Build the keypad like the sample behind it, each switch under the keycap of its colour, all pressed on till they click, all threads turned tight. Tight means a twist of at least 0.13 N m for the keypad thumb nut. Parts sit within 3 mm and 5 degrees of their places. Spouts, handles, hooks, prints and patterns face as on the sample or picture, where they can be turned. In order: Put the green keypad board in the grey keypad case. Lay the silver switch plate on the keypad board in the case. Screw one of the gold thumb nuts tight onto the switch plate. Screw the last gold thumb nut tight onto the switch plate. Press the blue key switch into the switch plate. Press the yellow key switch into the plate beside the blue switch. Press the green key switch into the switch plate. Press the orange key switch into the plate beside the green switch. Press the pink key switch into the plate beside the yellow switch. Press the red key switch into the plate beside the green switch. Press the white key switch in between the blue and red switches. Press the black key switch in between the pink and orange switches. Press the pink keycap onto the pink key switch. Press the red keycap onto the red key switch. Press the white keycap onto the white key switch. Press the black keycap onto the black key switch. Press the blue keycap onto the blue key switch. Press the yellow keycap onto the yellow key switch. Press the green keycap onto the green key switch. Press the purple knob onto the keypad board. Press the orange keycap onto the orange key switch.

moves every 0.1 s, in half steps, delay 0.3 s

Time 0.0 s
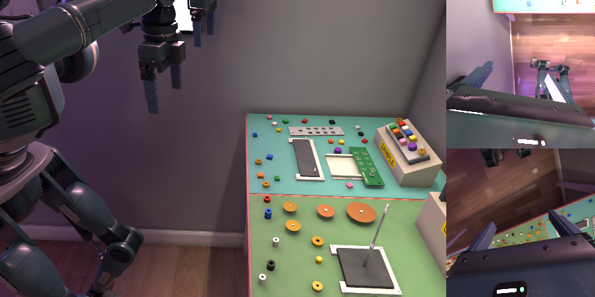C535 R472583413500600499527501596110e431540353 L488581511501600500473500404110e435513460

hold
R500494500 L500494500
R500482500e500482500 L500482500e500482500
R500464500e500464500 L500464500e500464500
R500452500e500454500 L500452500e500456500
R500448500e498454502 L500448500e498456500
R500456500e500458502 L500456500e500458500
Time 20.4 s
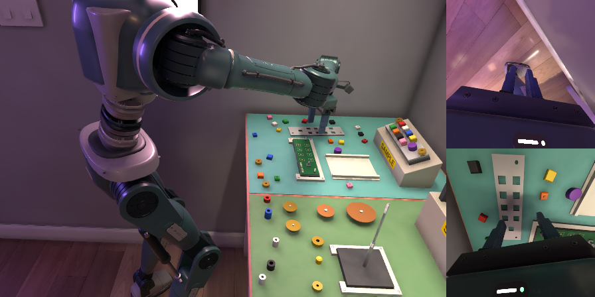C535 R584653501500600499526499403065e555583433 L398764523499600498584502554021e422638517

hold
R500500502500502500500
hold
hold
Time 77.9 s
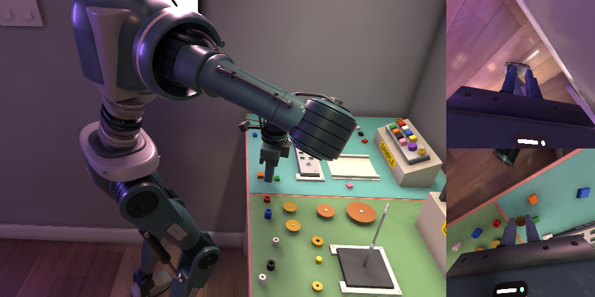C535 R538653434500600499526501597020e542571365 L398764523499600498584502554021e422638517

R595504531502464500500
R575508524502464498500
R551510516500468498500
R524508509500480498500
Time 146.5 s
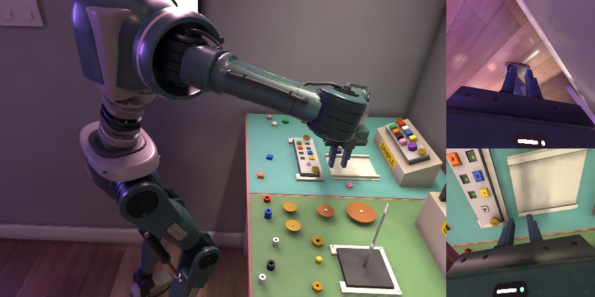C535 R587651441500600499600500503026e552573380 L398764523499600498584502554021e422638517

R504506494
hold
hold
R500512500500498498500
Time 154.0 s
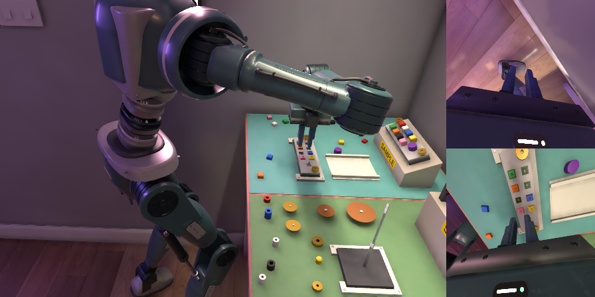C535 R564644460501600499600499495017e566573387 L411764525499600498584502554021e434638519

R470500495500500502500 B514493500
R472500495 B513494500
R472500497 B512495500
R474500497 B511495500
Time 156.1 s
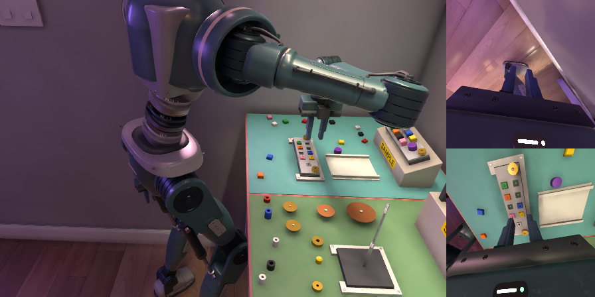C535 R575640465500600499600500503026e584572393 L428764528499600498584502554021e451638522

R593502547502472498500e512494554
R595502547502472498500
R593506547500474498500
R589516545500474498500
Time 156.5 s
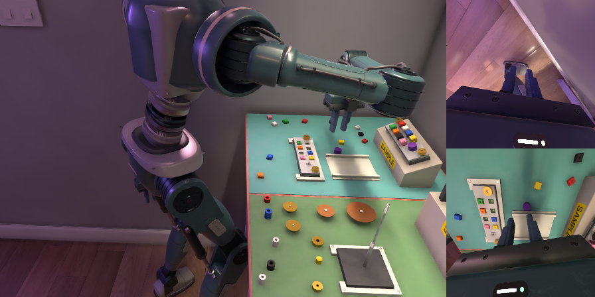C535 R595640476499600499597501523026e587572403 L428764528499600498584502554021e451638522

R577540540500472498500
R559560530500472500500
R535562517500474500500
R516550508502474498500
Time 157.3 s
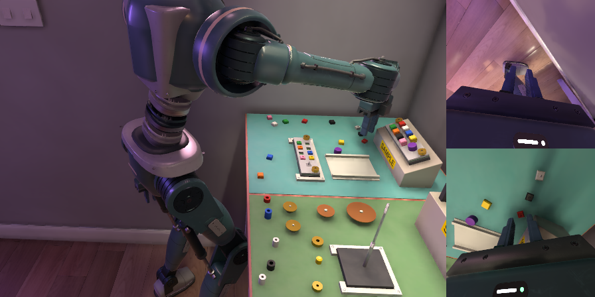C535 R624653490499600499580501560026e587579429 L428764528499600498584502554021e451638522

R500512498
R498524498
R498526498
R500520500
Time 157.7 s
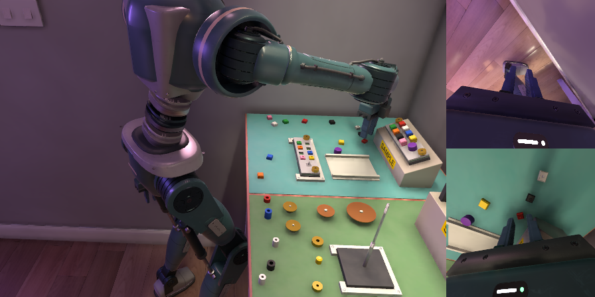C535 R624654490500600499579501561026e587579429 L428764528499600498584502554021e451638522

R500512500
hold
hold
R500500500500502500481
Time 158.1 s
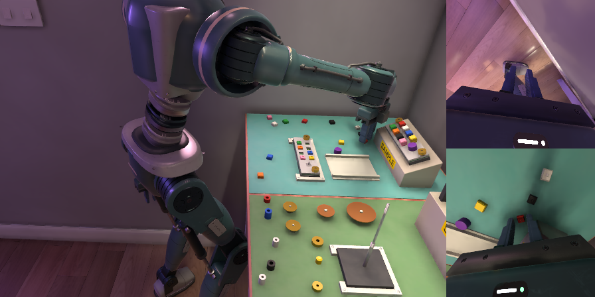C535 R624659490500600499579501561026e586581430 L428764528499600498584502554021e451638522

hold
hold
hold
R500496500
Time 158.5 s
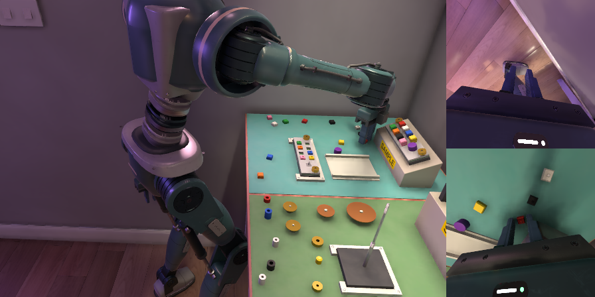C535 R624660490500600499579501561022e586582430 L428764528499600498584502554021e451638522

R498478500
R490458498500502500500
R456452491500514500500
R421460484500530500500
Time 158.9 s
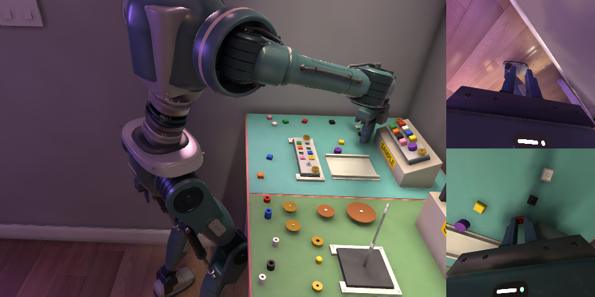C535 R624659490500600499580501560014e586582430 L428764528499600498584502554021e451638522

R401476479500536502500
R391490477500538502500
R389500477500538502500
R389502477500536502500
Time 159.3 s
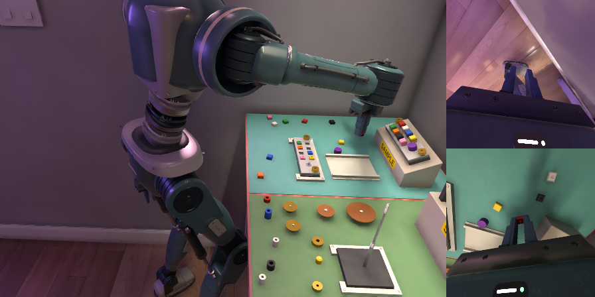C535 R615650488501600499586500551014e588577421 L428764528499600498584502554021e451638522

R391504477500536502500
R399504481498538502500e498506486
R419508484498538502500e498506496
R448512490500534500500
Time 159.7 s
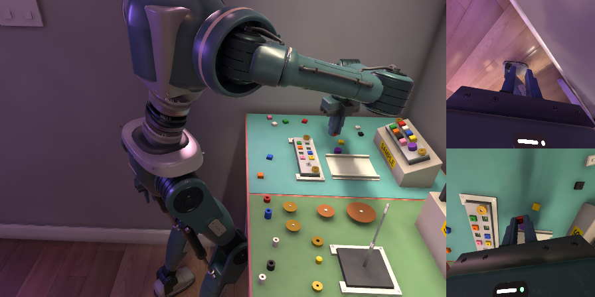C535 R591649484501600500597499526014e588577411 L428764528499600498584502554021e451638522

R474510495500522500500
hold
hold
R500500500
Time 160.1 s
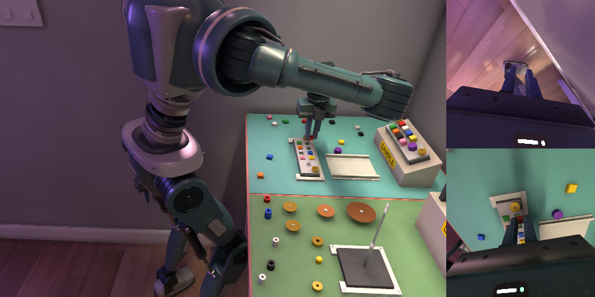C535 R574651480501600499600499499014e587579409 L428764528499600498584502554021e451638522

hold
R500510500
R500518500
R500518500
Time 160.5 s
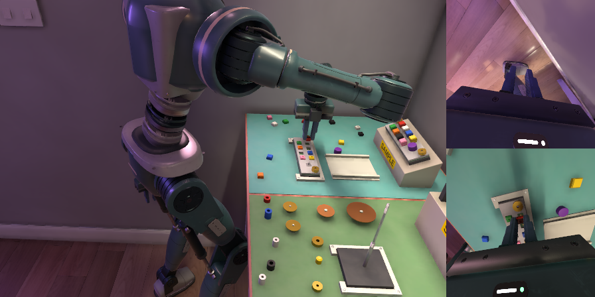C535 R573651480501600499600499496014e587579409 L428764528499600498584502554021e451638522

R500510500
R500508500
R500510500
R500512500
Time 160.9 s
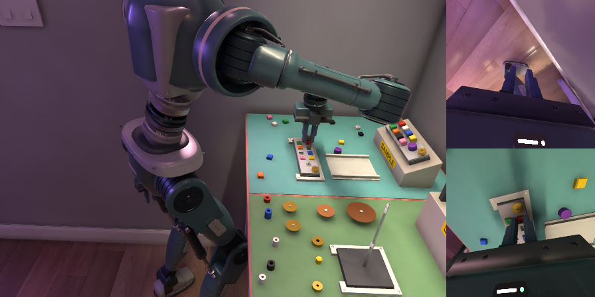C535 R573654480500600499600500496014e587581409 L428764528499600498584502554021e451638522

R500516500
R500512500
hold
hold
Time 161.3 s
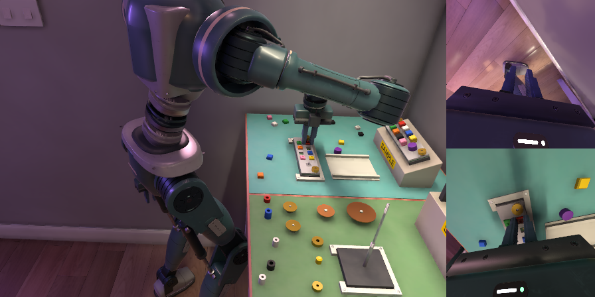C535 R573656480501600499600499496014e586582409 L428764528499600498584502554021e451638522

R498522500
R498532500
R498534500
hold
hold
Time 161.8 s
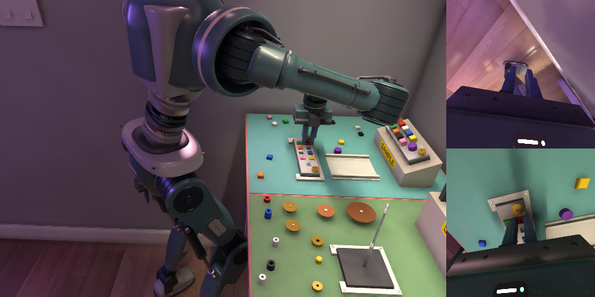C535 R573656480501600499600499496014e586582409 L428764528500600498584501554021e451638522

R500516500
R500504500500500502510
R500500500500500502503
R500498500
R506484504
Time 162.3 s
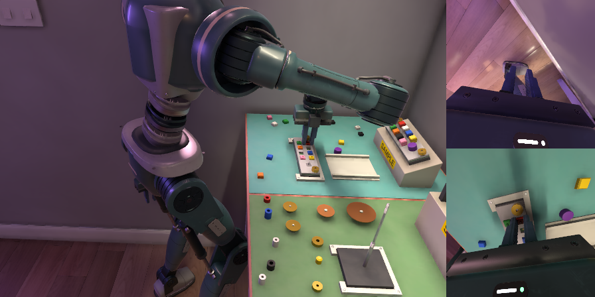C535 R573656480501600499600499496014e586582409 L427764528499600498584502554021e451638522

R514470510500504498509
R531472519502516498500
R545484529502530498500
R555494532500536496500
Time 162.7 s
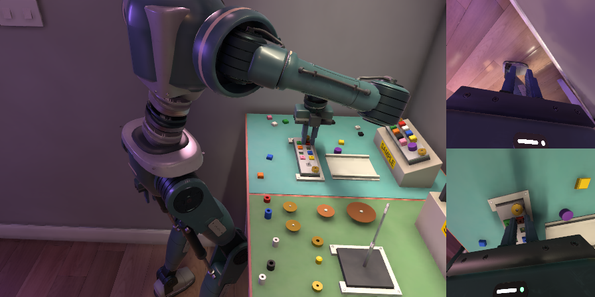C535 R573655480500600499600500496017e586581409 L428764528499600498584502554021e451638522

R555498534502538496500
R553500534502538496500
R555500532502538496500
R553500532502536496500
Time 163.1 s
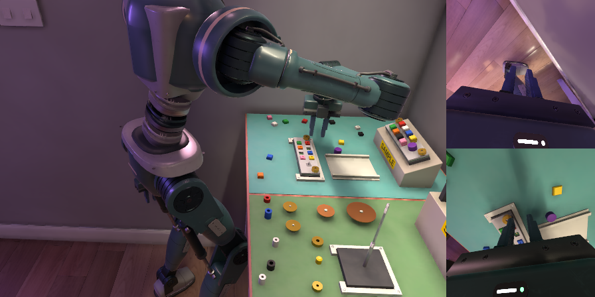C535 R582651485502600499597498477026e587580413 L428764528499600498584502554021e451638522

R555500532504538496500
R555500532504538496500
R555500532504536496500
R553500534504536496500
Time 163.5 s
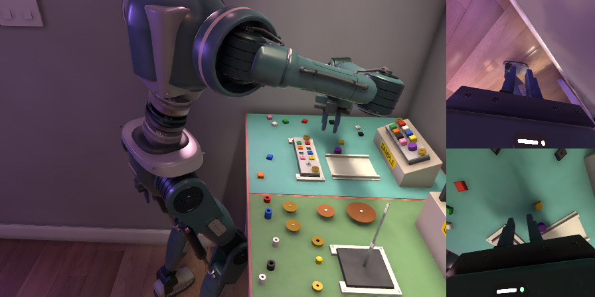C535 R594651493505600500587496450026e587581419 L428764528499600498584502554021e451638522

R553500534504536498500
R553500532504536498500
R555502532504538496500
R555504532504538496500
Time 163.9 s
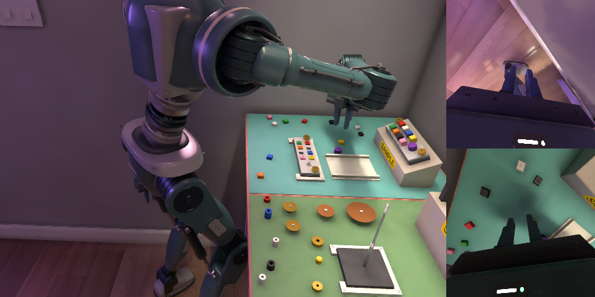C535 R606651500507600501569496428026e586582427 L428764528499600498584502554021e451638522

R551508532504536496500
R543514527506536496500
R533518519506534496500
R518514509502522498500
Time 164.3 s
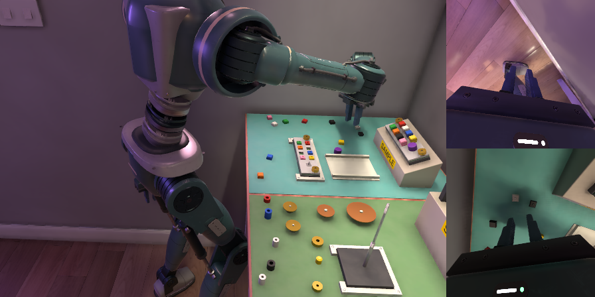C535 R618651507509600501546497411026e584582438 L428764528499600498584502554021e451638522

hold
R500500500
hold
R500502500
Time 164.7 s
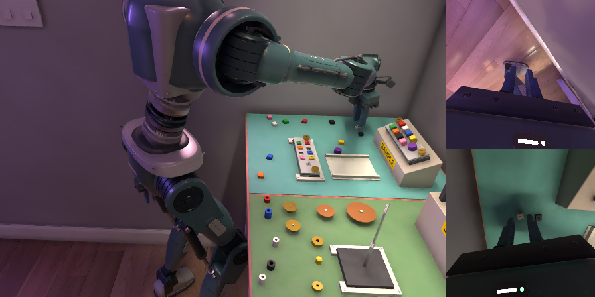C535 R625654511512599502524499403026e580583448 L428764528499600498584502554021e451638522

R500512500502502500500
R498524500502506500500
R498524500
R500518502
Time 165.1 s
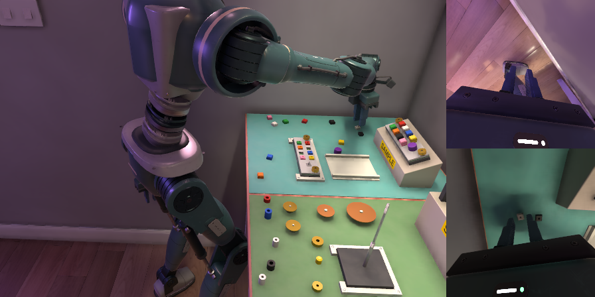C535 R625654511512599502524499403026e580583448 L428764528499600498584502554021e451638522

R502512500
R500506500
hold
R500500500500500498481
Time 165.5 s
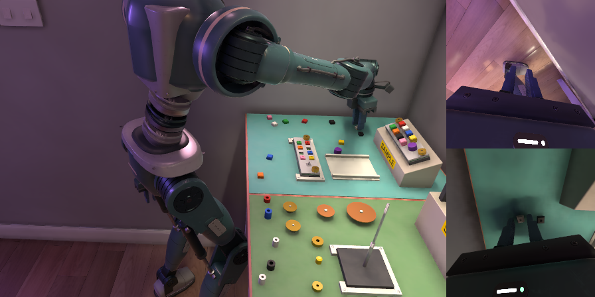C535 R625659512512599502521500402026e579585449 L428764528499600498584502554021e451638522

hold
hold
hold
R500498500
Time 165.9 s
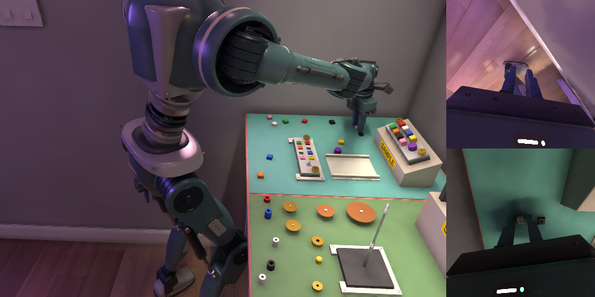C535 R625659512512599502521499402023e579586449 L428764528499600498584502554021e451638522

R498480500
R496462498500498502500
R484456486498486502500
R467464475498472502500
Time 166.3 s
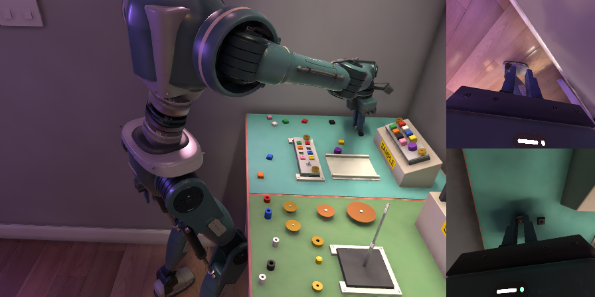C535 R625659512513599502521499402014e579586449 L428764528499600498584502554021e451638522

R455476467498466502500
R451486465498466502500
R449492464498464502500
R449498462500464504500e512490444
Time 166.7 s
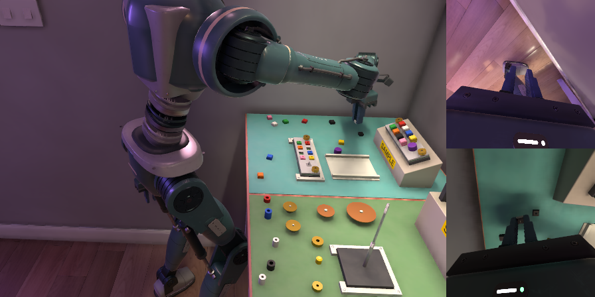C535 R621651509512599503531499405014e583582441 L428764528499600498584502554021e451638522

R449500462500466504500e508492446
R451500463500466502500
R449500464498466502500
R449500464500466502500
